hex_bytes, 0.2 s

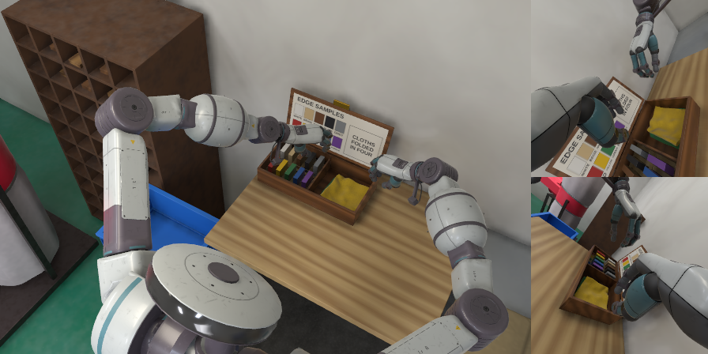R 373 1324 1092, -9 95 31, -71 -28 64, 18, tips 22 39 153, 30 77 154, 6 77 154. L 161 1277 1189, 29 91 31, -91 36 -19, 36, tips 21 -30 153, 30 -86 155, 6 -86 154. Base. Camera 1524, 0 77 64, 100 1 0

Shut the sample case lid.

7FD72578875D81C88BD9780080080080080080080080080076B76E79B84A7AE673B2B800800800800800800800800800800800800
